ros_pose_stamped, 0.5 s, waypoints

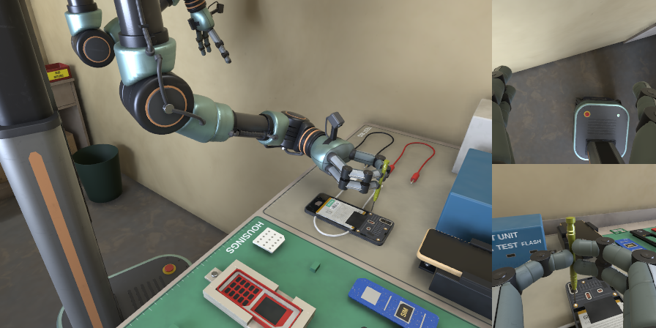R 381 -465 86, 5 -100 -3, -100 -5 1, 0, tips 0 -10 130, 12 6 131, -12 7 131. L 440 242 160, 37 0 -93, 0 -100 0, 126, tips 0 75 145, 12 -74 147, -12 -74 147. Base. Camera -73 -733 398, 47 72 -51, 84 -54 0
right_pose: {position: {x: 0.3808, y: -0.4649, z: 0.0856}, orientation: {x: 0.522, y: -0.491, z: 0.503, w: 0.484}}
right_gripper: {position: 0.0000}
right_thumb: {thumb_x: 0.0000, thumb_y: -0.0096, thumb_z: 0.1300}
right_index: {index_x: 0.0115, index_y: 0.0064, index_z: 0.1311}
right_middle: {middle_x: -0.0115, middle_y: 0.0067, middle_z: 0.1314}
left_pose: {position: {x: 0.4402, y: 0.2422, z: 0.1603}, orientation: {x: -0.982, y: 0.000, z: -0.189, w: 0.002}}
left_gripper: {position: 0.1261}
left_thumb: {thumb_x: 0.0000, thumb_y: 0.0751, thumb_z: 0.1454}
left_index: {index_x: 0.0115, index_y: -0.0741, index_z: 0.1465}
left_middle: {middle_x: -0.0115, middle_y: -0.0741, middle_z: 0.1465}
base: {forward: 0.0000, left: 0.0000, turn_left: 0.000}

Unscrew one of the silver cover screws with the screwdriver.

right_pose: {position: {x: 0.3802, y: -0.4648, z: 0.0796}, orientation: {x: 0.522, y: -0.491, z: 0.503, w: 0.484}}
right_thumb: {thumb_x: 0.0000, thumb_y: 0.0066, thumb_z: 0.1199}
right_index: {index_x: 0.0115, index_y: -0.0115, index_z: 0.1162}
right_middle: {middle_x: -0.0115, middle_y: -0.0115, middle_z: 0.1163}
left_pose: {position: {x: 0.4399, y: 0.2421, z: 0.1605}, orientation: {x: -0.982, y: 0.000, z: -0.189, w: 0.002}}
